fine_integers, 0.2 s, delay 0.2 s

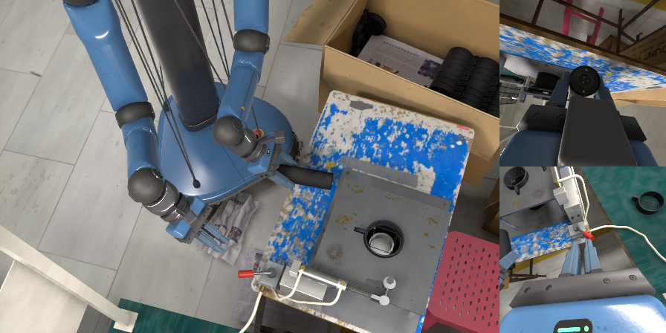R 647 -222 931, 61 35 -71, 50 -87 0, 12. L 540 31 827, 49 47 -73, -72 70 -3, 47. Camera 1080 -265 2092, -43 15 -89, 49 86 -9
64710,-22193,93149,-26390,-7088,-10929,1220,53981,3074,82719,-9565,22265,3383,4713

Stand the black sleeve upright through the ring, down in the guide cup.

64701,-22196,93153,-26394,-7086,-10929,1220,54609,3422,92194,-12221,20935,1065,3714
